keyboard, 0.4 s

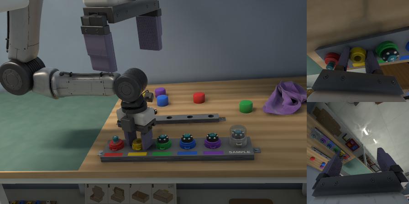R -49 118 454, 0 100 0, -59 0 -81, 94. L -92 467 788, 0 100 0, 85 0 -53, 43. Base. Camera 500, -5 41 91, 99 11 0

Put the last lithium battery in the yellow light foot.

L> r2 z11
